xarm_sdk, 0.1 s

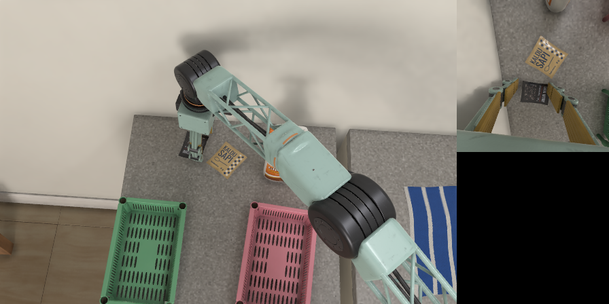R 839 746 895, 0 0 -100, -98 21 0, 84. Base. Camera 181 649 2221, 43 1 -90, 7 -100 2
arm.set_servo_cartesian([838.5, 745.7, 894.8, 179.7, 0.1, -102.1])
arm.set_gripper_position(406)
base.move(0.0, 0.0, 0.0)

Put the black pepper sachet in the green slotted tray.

arm.set_servo_cartesian([836.7, 747.4, 898.1, 179.8, 0.1, -102.1])
